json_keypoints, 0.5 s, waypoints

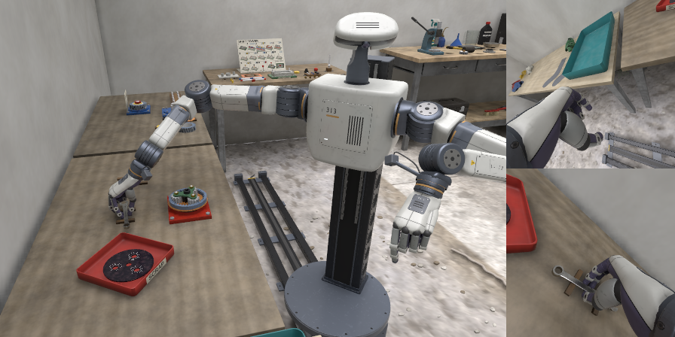R 558 -589 17, 0 0 -100, 76 -65 0, 10, tips 15 33 125, 24 58 127, 7 59 126, -9 41 58, -21 41 53. L 499 271 163, 0 0 -100, -99 17 0, 32, tips 15 -14 124, 15 -79 126, 6 -43 74, -9 -40 66, -21 -39 60. Base. Camera 1263 345 705, -77 -47 -44, -52 86 -1
{"right": {"points": [557.6, -589.1, 137.1, 546.1, -579.1, 17.1, 569.3, -598.9, 17.1], "thumb": [15.0, 32.9, 125.0], "index": [24.1, 58.2, 126.7], "middle": [6.8, 58.6, 125.7], "ring": [-9.5, 40.7, 58.4], "little": [-21.2, 40.6, 52.8]}, "left": {"points": [499.0, 271.2, 282.7, 473.2, 275.5, 162.7, 524.4, 266.5, 162.6], "thumb": [14.6, -14.3, 124.4], "index": [15.0, -79.2, 125.6], "middle": [6.0, -43.2, 74.0], "ring": [-9.5, -40.2, 65.8], "little": [-21.1, -38.9, 59.8]}, "base": [0.0, 0.0, 0.000]}

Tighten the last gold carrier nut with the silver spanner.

{"right": {"points": [557.6, -589.1, 136.9, 540.2, -574.1, 16.9, 575.3, -604.0, 16.9], "thumb": [15.0, 26.9, 125.0], "index": [23.9, 67.6, 125.6], "middle": [6.8, 67.0, 125.7], "ring": [-9.4, 38.9, 62.0], "little": [-21.4, 38.8, 57.5]}, "left": {"points": [499.0, 271.2, 282.6, 473.2, 275.4, 162.7, 524.5, 266.5, 162.6], "thumb": [14.8, -13.8, 124.9], "index": [15.0, -79.4, 125.7], "middle": [6.0, -43.3, 74.0], "ring": [-9.5, -40.4, 65.7], "little": [-20.9, -38.9, 59.9]}}
